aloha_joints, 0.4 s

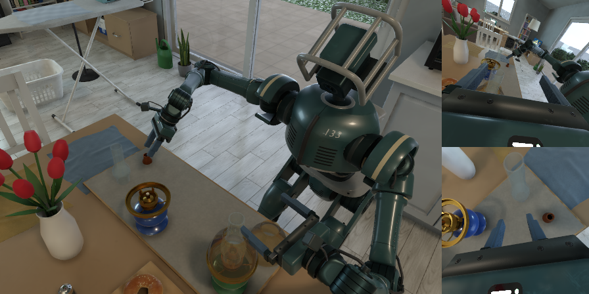R joints 81 80 -71 120 -115 80 61, 474 -392 157, 54 -16 -83, -35 -93 -4, 46. L joints 52 27 -7 90 -64 89 -31, 485 139 331, -3 -100 -7, -98 2 17, 110. Torso joints 260. Base. Camera 857 387 880, -52 -56 -64, -76 65 4
[0.913, 0.471, -0.116, 1.563, -1.116, 1.546, -0.542, 1.00, 1.408, 1.399, -1.241, 2.090, -2.006, 1.399, 1.067, 0.42, 0.260, 0.000, 0.000, 0.000]

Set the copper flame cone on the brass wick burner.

[0.913, 0.471, -0.117, 1.562, -1.116, 1.546, -0.542, 1.00, 1.234, 1.768, -1.379, 2.240, -2.271, 0.882, 1.054, 0.42, 0.260, 0.000, 0.000, 0.000]
